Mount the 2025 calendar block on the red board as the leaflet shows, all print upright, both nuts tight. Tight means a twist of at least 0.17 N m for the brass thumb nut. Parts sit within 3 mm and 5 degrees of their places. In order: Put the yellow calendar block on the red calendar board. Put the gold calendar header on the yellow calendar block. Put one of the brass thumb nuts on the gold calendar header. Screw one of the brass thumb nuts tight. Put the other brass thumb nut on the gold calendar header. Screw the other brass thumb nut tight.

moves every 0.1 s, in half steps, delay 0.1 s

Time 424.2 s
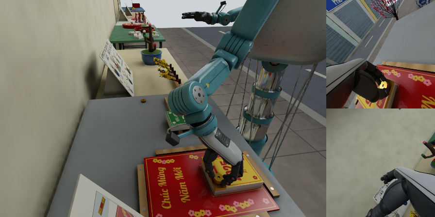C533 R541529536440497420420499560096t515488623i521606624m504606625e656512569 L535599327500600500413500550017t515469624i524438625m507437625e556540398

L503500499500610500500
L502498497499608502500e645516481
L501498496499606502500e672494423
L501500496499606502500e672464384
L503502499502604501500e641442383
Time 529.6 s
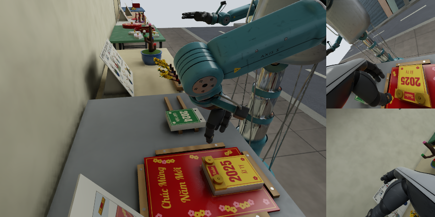C533 R541529536440497420420499560096t515488623i521606624m504606625e656512569 L533575342500600500439500421042t515482624i524425625m506424626e576498336

hold
hold
hold
hold
hold
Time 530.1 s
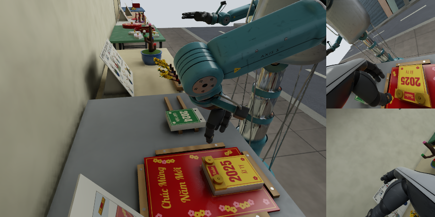C533 R541529536440497420420499560096t515488623i521606624m504606625e656512569 L533575342500600500439500421042t515482624i524425625m506424626e576498336

done
